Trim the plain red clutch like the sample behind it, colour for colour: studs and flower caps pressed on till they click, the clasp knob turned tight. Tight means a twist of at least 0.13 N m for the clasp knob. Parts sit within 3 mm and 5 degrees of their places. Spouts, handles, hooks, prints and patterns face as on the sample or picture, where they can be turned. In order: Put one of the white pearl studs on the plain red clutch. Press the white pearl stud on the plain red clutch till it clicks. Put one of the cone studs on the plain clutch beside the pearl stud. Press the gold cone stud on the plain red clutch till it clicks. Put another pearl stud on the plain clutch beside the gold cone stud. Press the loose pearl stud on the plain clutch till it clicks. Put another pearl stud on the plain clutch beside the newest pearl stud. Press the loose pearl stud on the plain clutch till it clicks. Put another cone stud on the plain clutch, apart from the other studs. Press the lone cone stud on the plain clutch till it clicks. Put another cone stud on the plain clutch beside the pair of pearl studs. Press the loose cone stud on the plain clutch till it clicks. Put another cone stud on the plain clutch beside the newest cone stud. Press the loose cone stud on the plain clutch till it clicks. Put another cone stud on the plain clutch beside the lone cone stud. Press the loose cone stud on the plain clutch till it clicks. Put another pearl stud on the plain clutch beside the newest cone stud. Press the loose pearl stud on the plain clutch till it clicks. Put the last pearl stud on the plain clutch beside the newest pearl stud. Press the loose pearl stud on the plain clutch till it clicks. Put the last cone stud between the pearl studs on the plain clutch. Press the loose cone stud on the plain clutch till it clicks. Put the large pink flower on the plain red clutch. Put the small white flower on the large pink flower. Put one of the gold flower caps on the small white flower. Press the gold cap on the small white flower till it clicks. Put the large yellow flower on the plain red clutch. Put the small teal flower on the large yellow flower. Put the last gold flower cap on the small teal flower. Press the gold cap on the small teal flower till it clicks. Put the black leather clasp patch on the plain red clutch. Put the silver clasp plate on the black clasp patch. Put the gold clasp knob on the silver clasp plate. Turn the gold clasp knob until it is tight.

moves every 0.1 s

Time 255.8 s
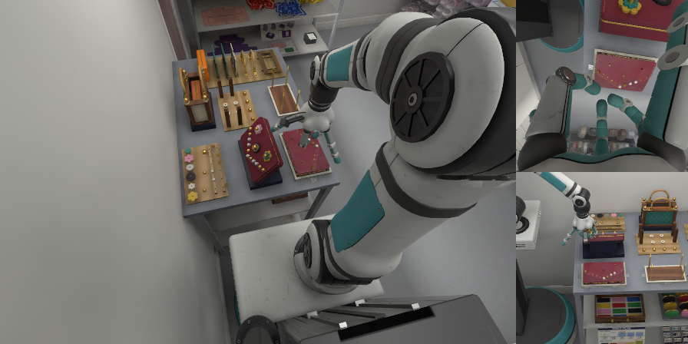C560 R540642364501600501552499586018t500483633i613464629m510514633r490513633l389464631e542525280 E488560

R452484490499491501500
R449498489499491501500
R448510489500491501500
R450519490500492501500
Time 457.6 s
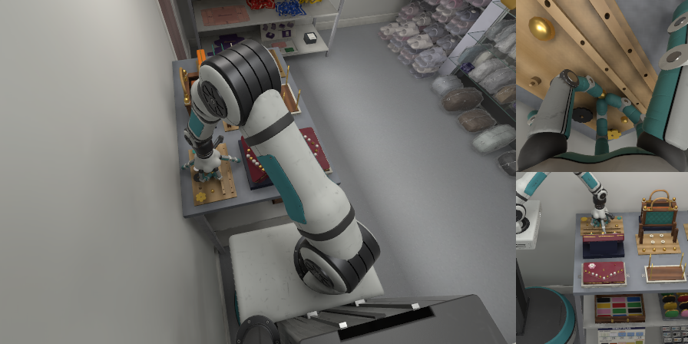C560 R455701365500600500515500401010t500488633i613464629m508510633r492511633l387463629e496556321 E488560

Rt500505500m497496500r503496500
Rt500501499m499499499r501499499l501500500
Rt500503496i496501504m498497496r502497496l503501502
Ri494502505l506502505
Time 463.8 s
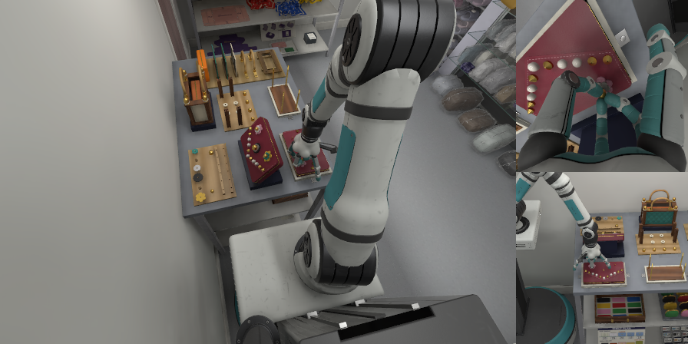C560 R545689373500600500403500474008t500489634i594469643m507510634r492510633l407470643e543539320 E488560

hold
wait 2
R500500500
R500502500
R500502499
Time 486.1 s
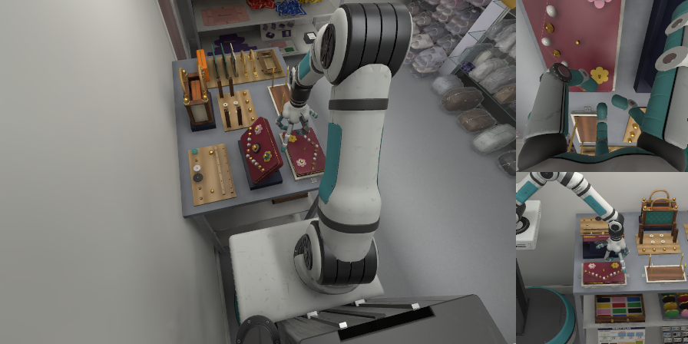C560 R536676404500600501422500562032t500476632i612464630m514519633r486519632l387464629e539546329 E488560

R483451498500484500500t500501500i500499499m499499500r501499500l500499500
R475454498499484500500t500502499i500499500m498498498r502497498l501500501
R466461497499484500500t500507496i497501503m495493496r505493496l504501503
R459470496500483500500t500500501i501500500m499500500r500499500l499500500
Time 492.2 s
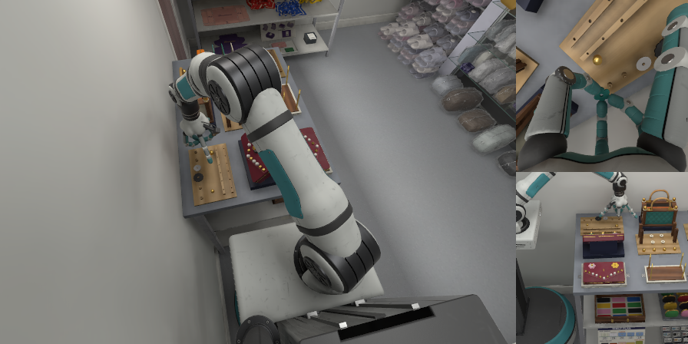C560 R446681392500600500401500485020t500482633i609465632m510514633r489515632l394465636e498559327 E488560

R545467504500507500500
R547469504500506499500
R549472505499506499500
R549474506499506500500
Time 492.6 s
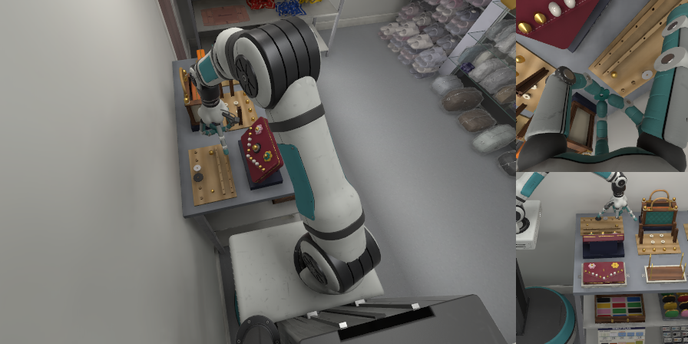C560 R465668394500600500400500495020t500482633i609465632m510514633r489515632l394465636e510548322 E488560

R550476506500506500500
R552478506500506499500
R553482506500506499500
R553485507500507500500
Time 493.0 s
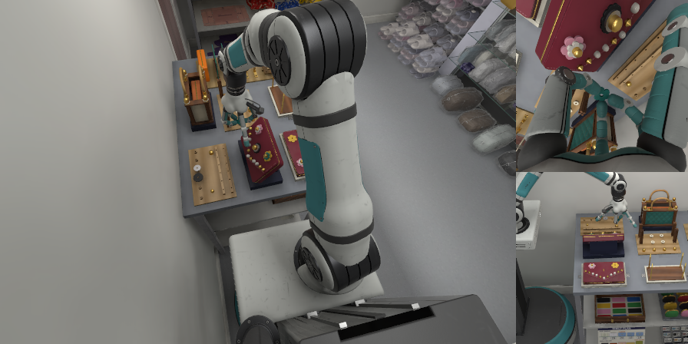C560 R487659397500600500400500504020t500482633i609465632m510514633r489515632l394465636e521541319 E488560

R554489507500507500500
R555492507500506499500
R556498506500506499500
R555503506500506500500
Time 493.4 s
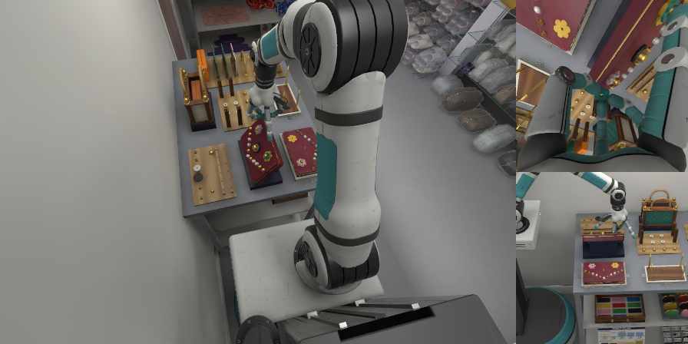C560 R510656401500600500401500514020t500482633i609465632m510514633r489515632l394465636e531538317 E488560

R554511506500506500500
R551519505500507499500
R545529504500507499500
R537536503500506499500
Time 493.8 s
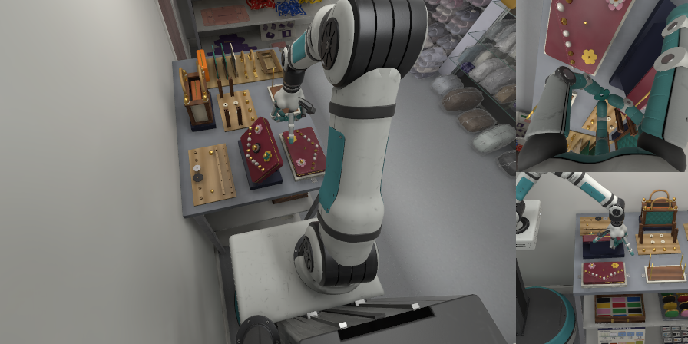C560 R531664403500600500403500523020t500482633i609465632m510514633r489515632l394465636e538540322 E488560

R525539501500505500500
R514535500501504500500
R507525499
R503515499
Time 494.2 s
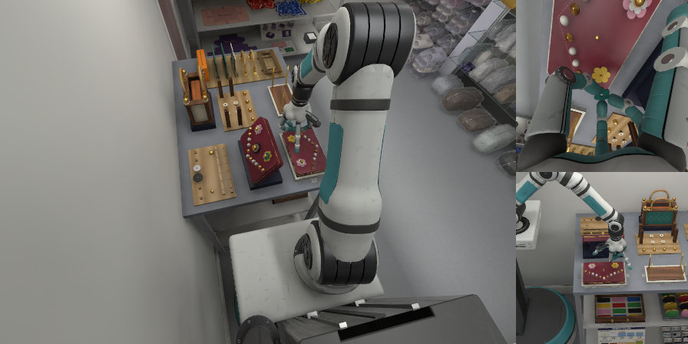C560 R538679404500600500404500529020t500482633i609465632m510514633r489515632l394465636e540546329 E488560

R501507499
R500503499
hold
R500500499
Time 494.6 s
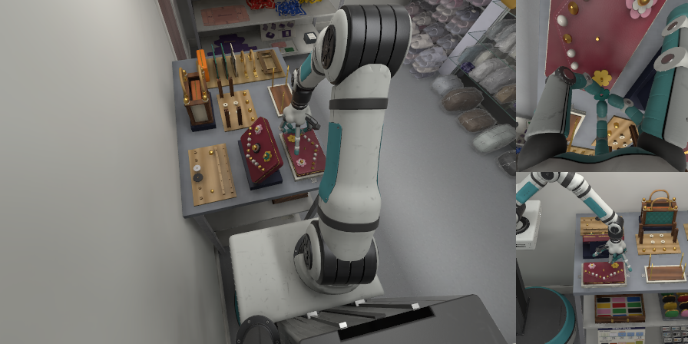C560 R538681404500600500404500529020t500482633i609465632m510514633r489515632l394465636e540547331 E488560

hold
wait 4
R501504499
R501510499
R500514499
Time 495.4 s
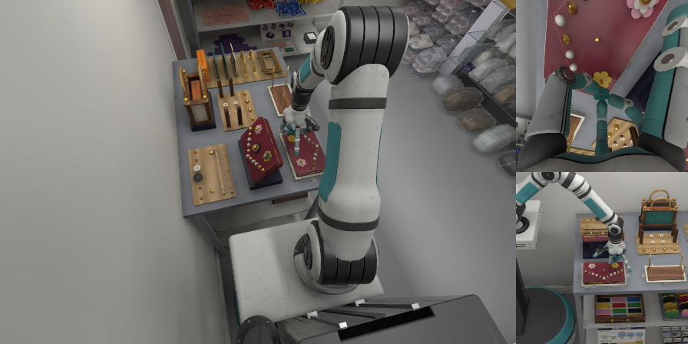C560 R538683404500600500404500529020t500482633i609465632m510514633r489515632l394465636e540548332 E488560

R500514500
R500513500
R501510499
R501506499
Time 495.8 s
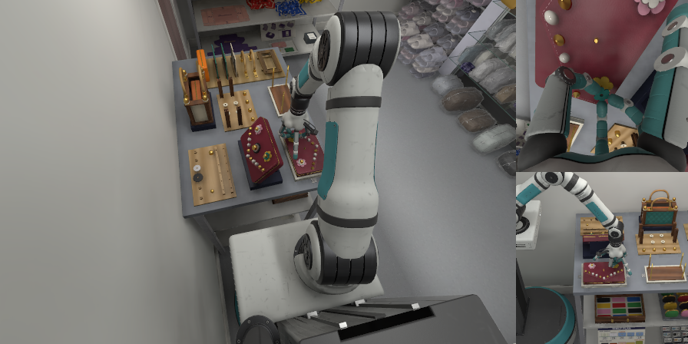C560 R538689404500600500404500529020t500482633i609465632m510514633r489515632l394465636e540551335 E488560

R501503499
hold
hold
hold
R500500499
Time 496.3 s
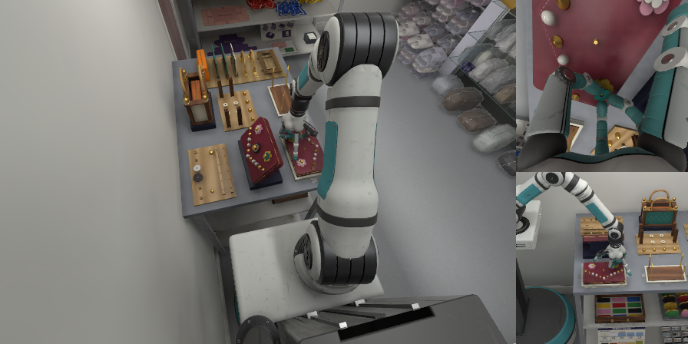C560 R538690404500600500404500529020t500482633i609465632m510514633r489515632l394465636e540552335 E488560

R500501499
R500502499
R501502499
R501502499i499500501m500499499
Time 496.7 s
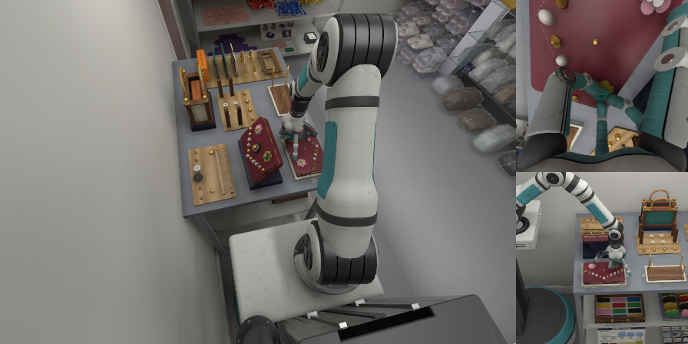C560 R538691404500600500404500529020t500483633i609465632m510514633r489515632l394465636e540552336 E488560

hold
R500501499i499500500
Ri501500499
Ri501500499m500499500
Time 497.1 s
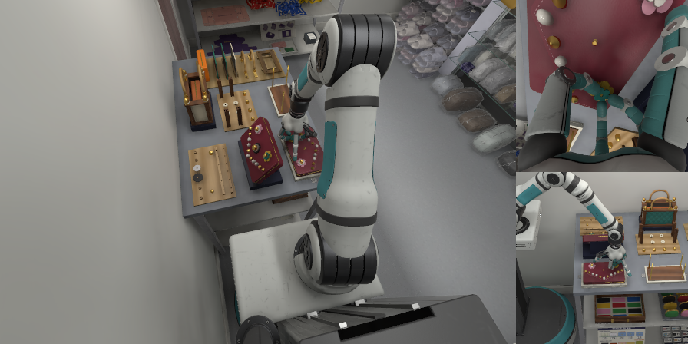C560 R538692404500600500404500529020t500482633i609465633m510514632r489515632l394465636e540553336 E488560

R501499500
Ri499500501
hold
hold
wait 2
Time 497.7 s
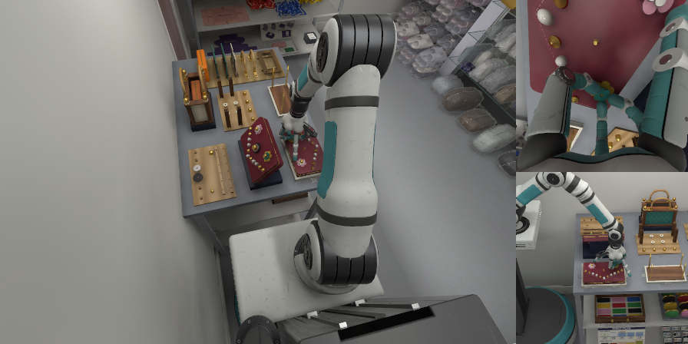C560 R538692404500600500404500529020t500482633i608465633m511514633r489515632l394465636e540553336 E488560

R501501499i501500499
hold
R500501499
Ri499500500l496499497
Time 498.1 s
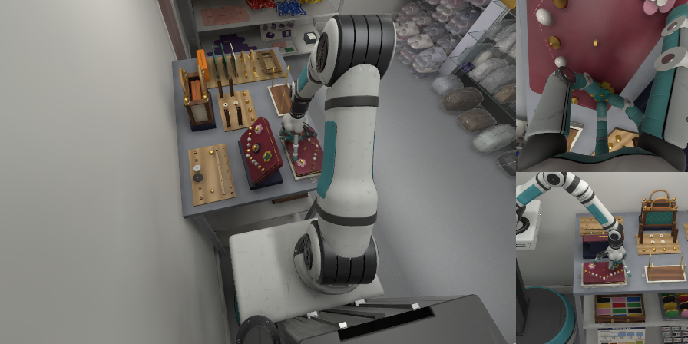C560 R538693404500600500404500529020t500482633i609465633m511514633r489515632l394465636e540553337 E488560

Ri499500500l499500499
Rt500499500m500501500l500500501
Ri501500500m501501500r499501500
Rt500498500i500500501m501502500
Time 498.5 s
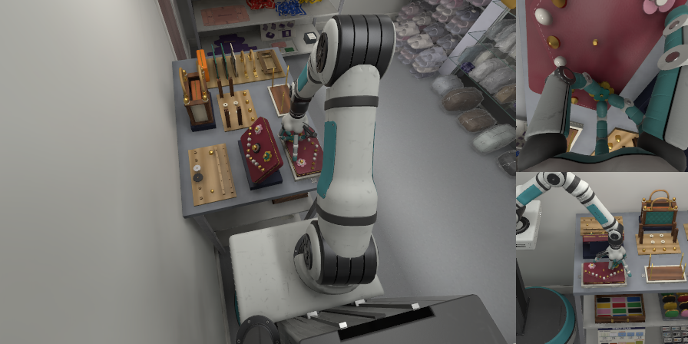C560 R538693404500600500404500529021t500482633i608465633m511514633r489515632l395466636e540553337 E488560

Ri500500501m501502500r499502500
Rt500497500m502503500r498503500l498499499
Ri502499498r499502500l496499497
Ri504499496l494498495
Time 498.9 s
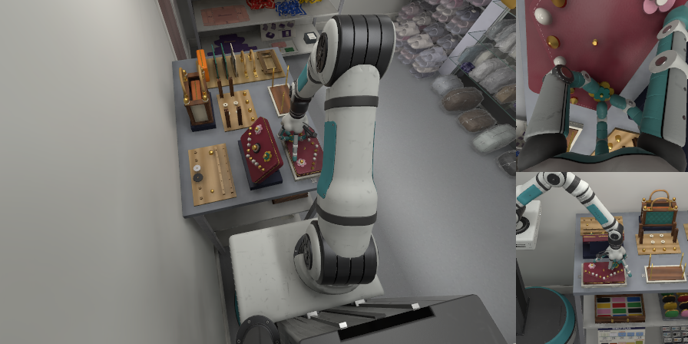C560 R538693404500600500404500529027t500479633i608465634m513517632r487518632l393465634e540553337 E488560

Ri504499496
Rl496499497
Ri502499498
hold
Rl498499498
Ri504499496
hold
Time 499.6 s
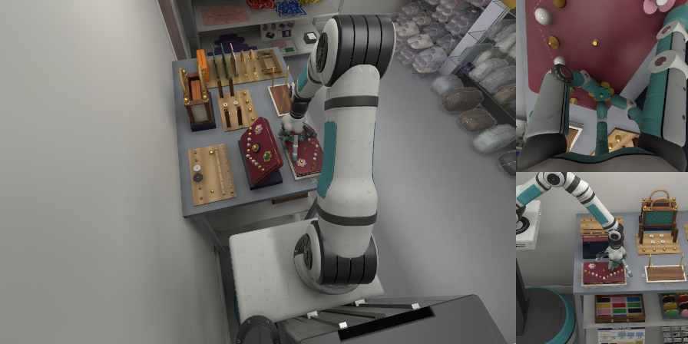C560 R538693404500600500404500529028t500478633i608465633m513518633r487518632l388463630e540553337 E488560

R501497499l499500499
R501494499i502499498
R501489499i505498496
R500485499t500502500m499499500r501499501
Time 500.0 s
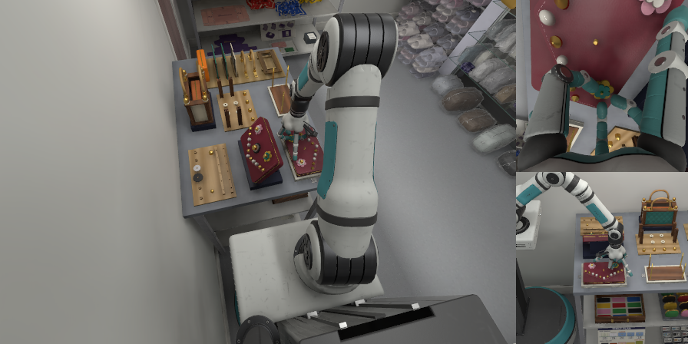C560 R538690404500600500404500529028t500478633i609465633m513518633r487518632l388464630e540552335 E488560

R500477499500501500500t500501499m499500500r500500501
R499469498t500506496i500501500m496495497r503496497l500500499
R498459495500502500500t500501500i501500499m499499500r501498500l498499498
R495451492500503500500t500501500m499499499r501498499l498499498
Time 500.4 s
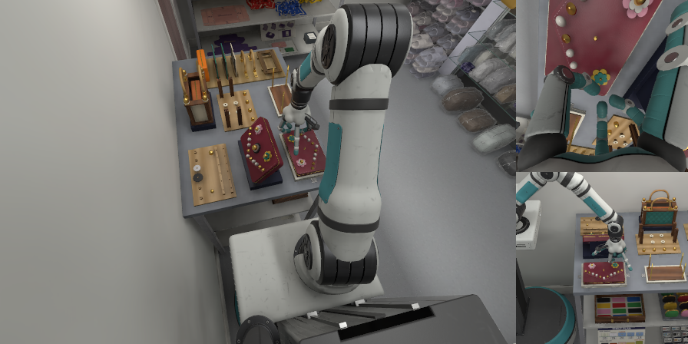C560 R537678403500600500405500530021t500482631i612464630m511515631r489515631l390464632e540545328 E488560

R491448488500503500500t500507495i497501502m496494495r505493495l499500499
R487450485499503500500t500500501i501499499m500500501r500500501l498500498
R482454481499503500500t500502499i500500501m499498499r501498499l500500499
R477458478500503500500t500506497i497501503m497495497r504495497l501500501
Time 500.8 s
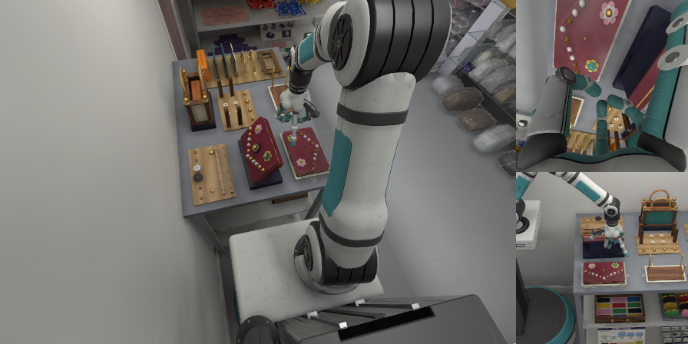C560 R532657397500600500406500535017t500484631i613463629m510513631r490513631l390465632e538535314 E488560

R471464474500503500500t500498502i500500499m501501502r499501502l498499498
R465471473499503500500i502499498r498503503l496499496
R461480472499503501500i503499498
R458488472499503501500i504499496
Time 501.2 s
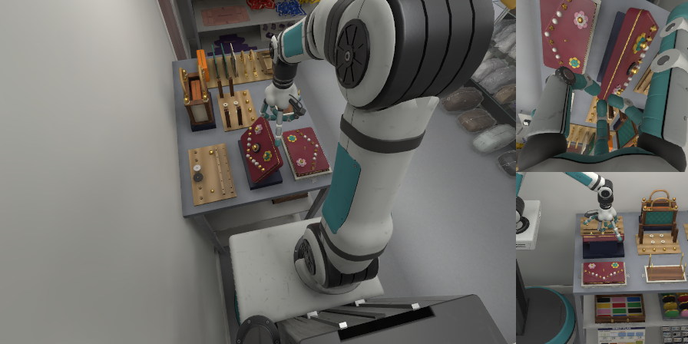C560 R517644386500600501408500539018t500483632i611464631m510514632r490514632l391465632e536529300 E488560

R456496472l498499498
R455503473500502500500
R456509474500503501500
R456514475500503501500l496499496
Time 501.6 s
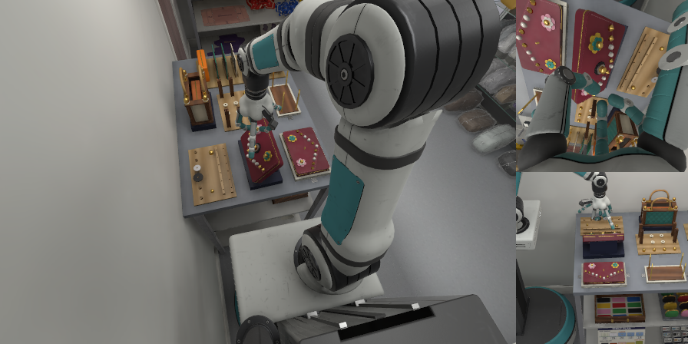C560 R498645375501600501410500543020t500482633i613464629m510514632r490514633l391465633e532528295 E488560

R458520476499503501500
R460523477499503501500
R462526476500503501500
R464529476500503501500
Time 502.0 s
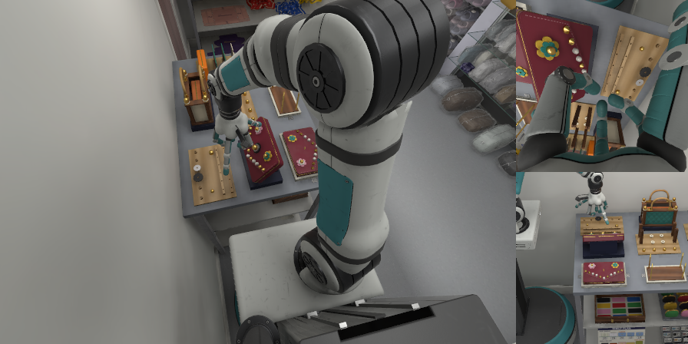C560 R480655365501600500412500547020t500482633i613464629m510514632r489514633l391465632e525530297 E488560

R467532476500503501500
R469534476500503501500
R472537476500503501500
R475539476500503501500
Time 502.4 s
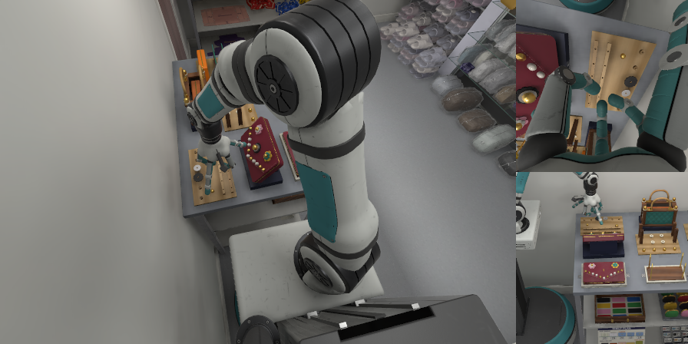C560 R466670355500600500414500551020t500482633i613464629m510514632r489514633l391465632e514534302 E488560

R479541477500503501500
R482542479500503501500
R488539485
R493532490500501500500
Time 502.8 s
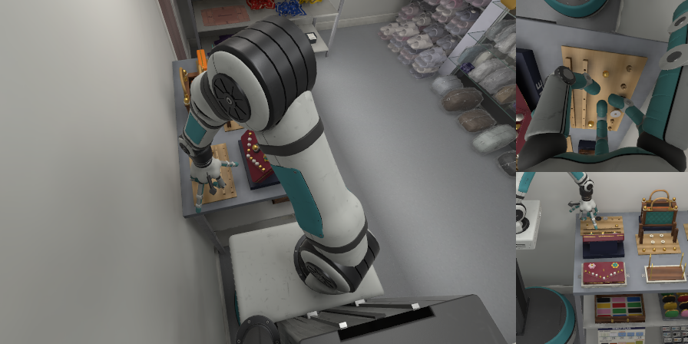C560 R458688346500600500416500554020t500482633i613464629m510514632r489514633l391465632e503542307 E488560

R498522494
R500513497
R501506499500500501500
hold
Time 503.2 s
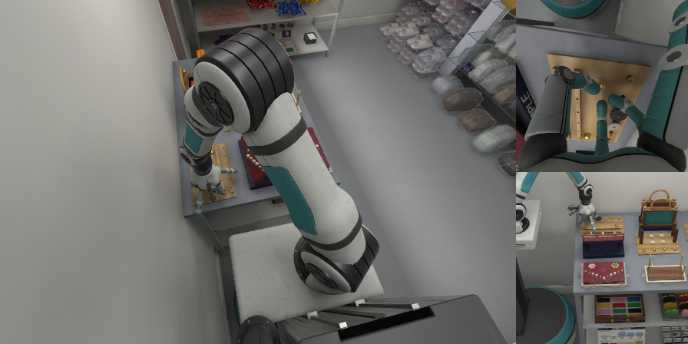C560 R457695345500600500416500554020t500482633i613464629m510514632r489514633l391465632e498546310 E488560

hold
hold
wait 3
R501504499
R501510499
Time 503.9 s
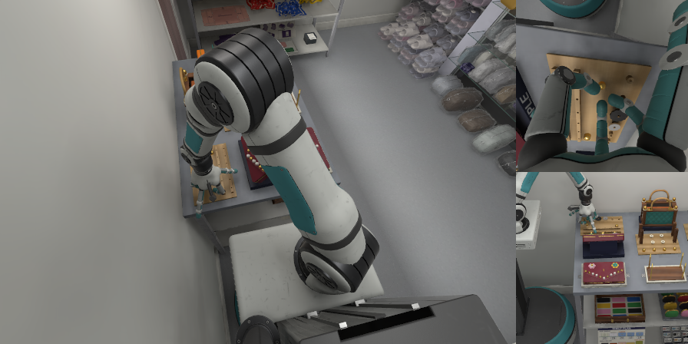C560 R457696345500600500416500555020t500482633i613464629m510514632r489514633l391465632e498546310 E488560

R501512500
R501510500
R501507499
R501505499
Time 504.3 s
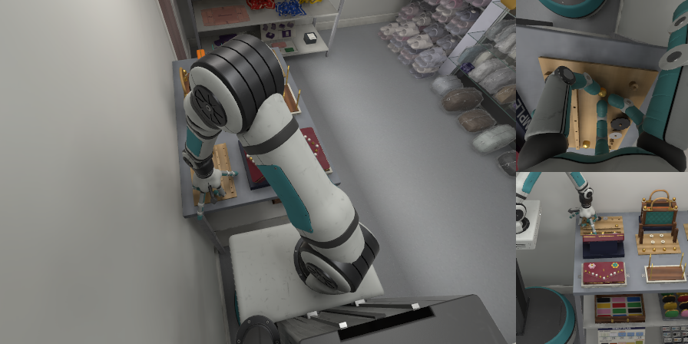C560 R457701345500600500416500555020t500482633i613464629m510514632r489514633l391465632e496549312 E488560

hold
hold
Rt500502500m499499500r501498500
Rt500505500m497496500r503496500
Rr503496500
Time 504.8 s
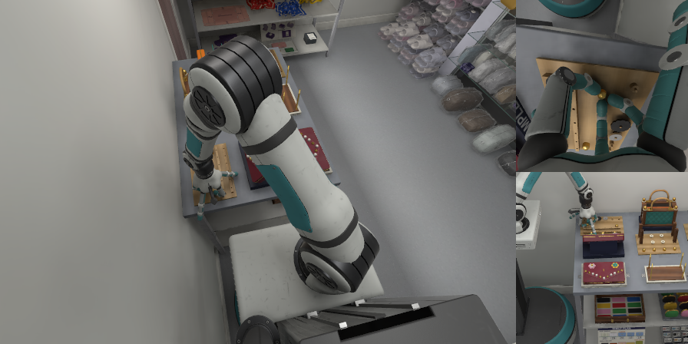C560 R457701345500600500416500555016t500484633i613464629m510513633r490513633l391465632e495550312 E488560

Rt500505500m497496500r503496500
Rt500505500m497496500r503496500
Rt500501500m497496500r502498500
Rt500501498i499500501m499499498r501498498l497499497
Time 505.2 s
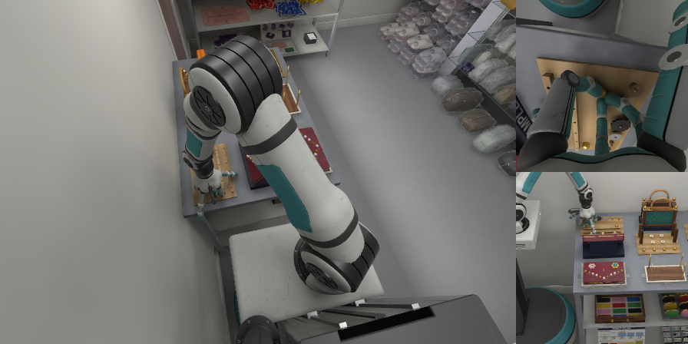C560 R457701345500600500416500555008t500488634i613464629m507510634r493510634l391465632e495550312 E488560

Rt500503496i496501504m498498496r502497496l500500499
Ri494502505l503501502
Rt500504498i494502505m498497498l504501503
Ri494502505r502498498l503501502
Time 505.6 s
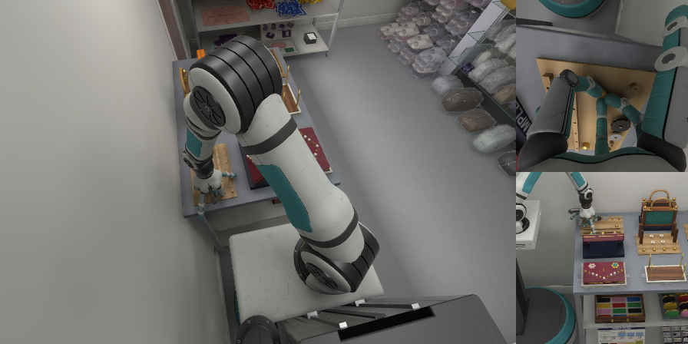C560 R457701345500600500416500555008t500488632i607465634m507510632r493509632l396467637e495550312 E488560

Ri494502505
Ri494502505l499499499
Ri494502504
R501497499
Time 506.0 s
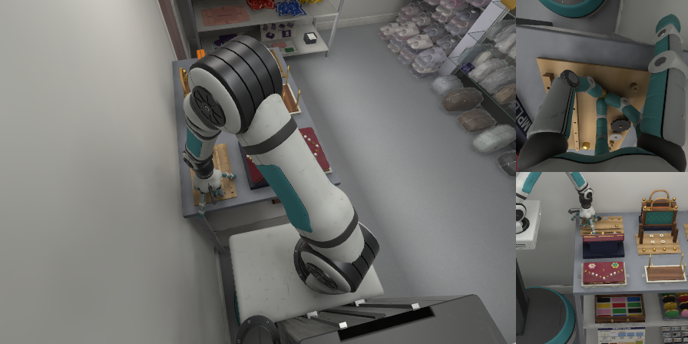C560 R457701345500600500416500555008t500488633i601467639m507510633r493510632l400467640e495550312 E488560

R501495499
R501494499i496501502
R501491499
R502483500t500504497i496501502l498500498
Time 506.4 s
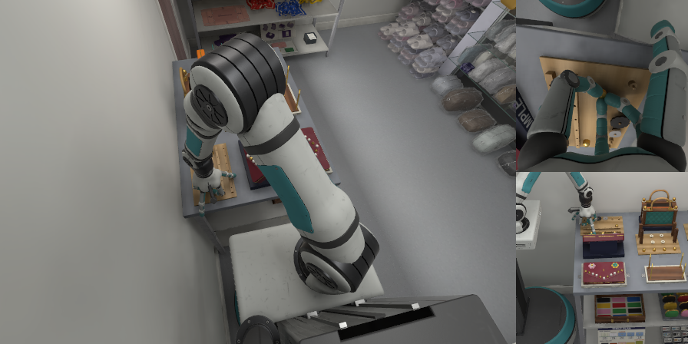C560 R457699345500600500416500555008t500488633i596469641m507510633r493510632l400467640e497548311 E488560

R503474501
R506462505
R509453510
R514450516
